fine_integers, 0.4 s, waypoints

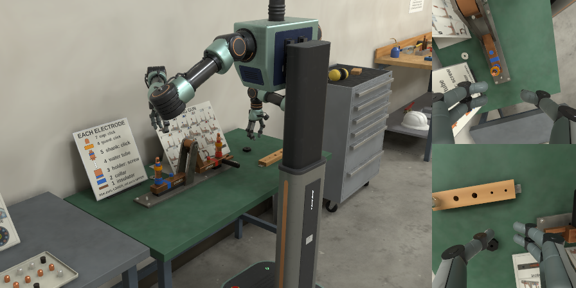R 359 -245 132, -1 0 -100, 1 100 0, 31, tips 0 -25 145, 12 24 146, -12 23 147. L 343 363 314, -1 -2 -100, -97 25 1, 48, tips 0 33 130, 12 -32 130, -12 -32 130. Base. Camera -1099 1421 940, 68 -64 -36, -69 -72 -1
35888,-24528,13191,-131,-31339,6,3109,0,-2471,14540,1152,2351,14624,-1151,2345,14677,34325,36346,31428,19066,-24658,120,4770,0,3296,12953,1151,-3163,13033,-1152,-3205,13030,0,0,0

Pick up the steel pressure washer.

35804,-24574,13197,-132,-31341,9,3138,0,-2415,14536,1151,2361,14618,-1152,2378,14685,34275,36299,31464,19073,-24672,137,4803,0,3300,12943,1151,-3181,13032,-1151,-3226,13031,2184,2220,-1376
